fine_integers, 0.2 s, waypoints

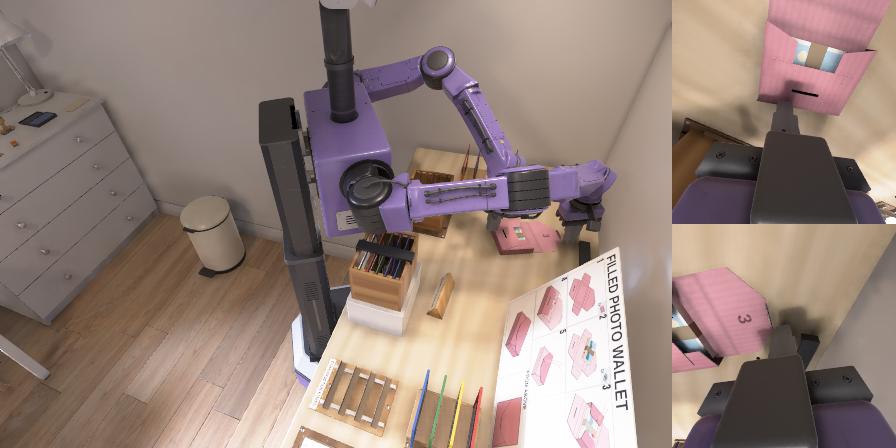R 627 -185 819, 3 -2 -100, 99 -11 3, 0. L 436 -109 835, 1 -1 -100, -10 -99 1, 0. Base. Camera -47 -869 1693, 3 71 -70, 99 -14 -9
62721,-18544,81900,23188,20767,137,0,43559,-10917,83477,31310,-1604,166,0,0,0,0

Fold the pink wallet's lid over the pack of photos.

62915,-18616,81738,23201,20752,97,43,43558,-10839,82480,31351,-1597,-12,22,30,0,7
